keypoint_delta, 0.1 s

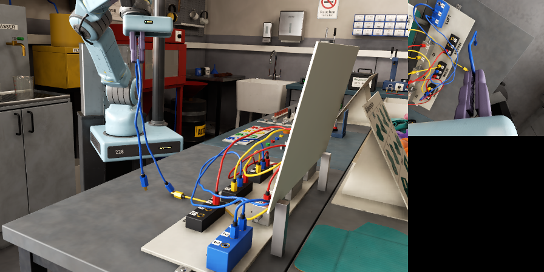R -142 32 802, 8 93 -37, -98 0 -22, 3. Camera 393, 1 24 97, 100 -4 0

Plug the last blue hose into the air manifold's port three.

R466510511487511529495511533
